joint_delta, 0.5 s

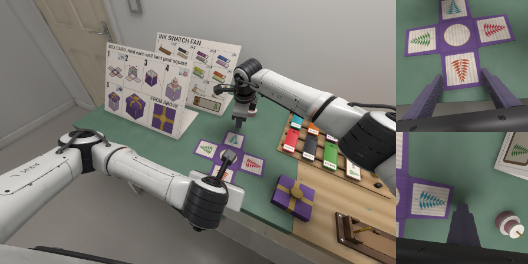R joints 80 6 -82 52 -115 84 -35, 638 -77 34, 22 -9 -97, 96 -15 24, 0. L joints 61 16 -92 125 -154 99 90, 383 -18 17, 56 -13 -82, -23 -97 0, 78. Torso joints 371. Base. Camera 148 13 490, 67 11 -73, 17 -99 0

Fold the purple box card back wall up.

R481502491509491484512500 L499502500498501495499494 B500500500
